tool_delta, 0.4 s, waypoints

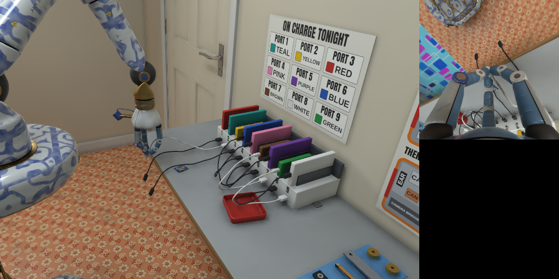R -180 518 875, 1 100 -2, 57 1 82, 4, tips 0 -8 146, 10 4 147, -10 5 147. Base. Camera 1367, 2 47 88, 100 -4 0

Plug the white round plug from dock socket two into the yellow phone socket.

R478510449515496450496t500508496i486494492m515493492
